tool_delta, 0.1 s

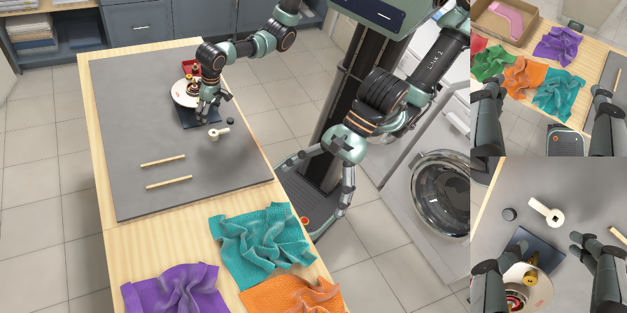R -28 830 850, 0 100 0, -50 0 -87, 63, tips 0 -40 146, 12 39 146, -12 40 147. L 208 584 393, -42 82 -40, -69 0 72, 126, tips 0 75 145, 12 -74 147, -12 -74 147. Base. Camera 933, 6 78 62, 100 -7 0

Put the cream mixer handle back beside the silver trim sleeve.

R515507515500500451501t500500500i500500500m500500500 L500500500500500500500 B500500500
